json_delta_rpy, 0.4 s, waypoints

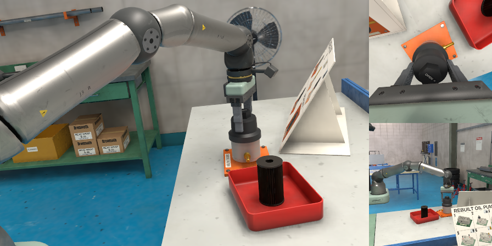R 614 -426 972, 0 0 -100, -93 37 0, 70. Base. Camera -326 -389 1315, 94 13 -33, 9 -99 -13

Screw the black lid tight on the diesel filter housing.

{"arm": {"position": {"x": 0.0, "y": 0.1, "z": -0.1}, "rotation": {"roll": 0.0, "pitch": 0.0, "yaw": -47.6}, "grip": 0.55}}
